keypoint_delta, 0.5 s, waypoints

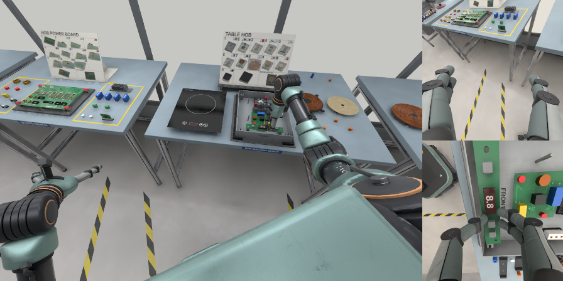R 287 594 552, 0 100 0, 15 1 99, 16, tips 0 -18 146, 12 15 147, -12 16 147. L -443 470 237, -42 59 69, 91 24 34, 126, tips 0 75 145, 12 -74 147, -12 -74 147. Base. Head -22 52. Camera 1537, 0 79 61, 100 0 0

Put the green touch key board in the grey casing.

R500502500506501519501500490t500515494i500490496m500490496 L500499500501501500501502499 B500501500
